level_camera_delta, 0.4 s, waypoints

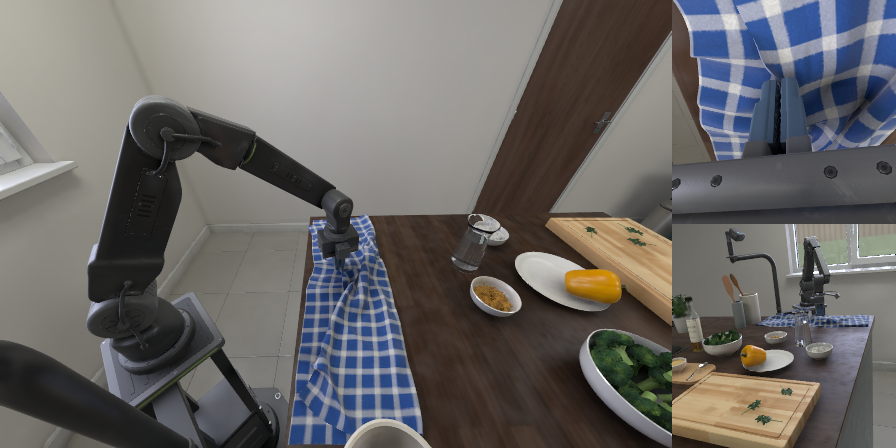R 5 451 436, 0 100 0, 95 0 31, 2. Camera 492, 0 59 81, 100 0 0

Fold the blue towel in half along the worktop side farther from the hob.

R476476510500513500503
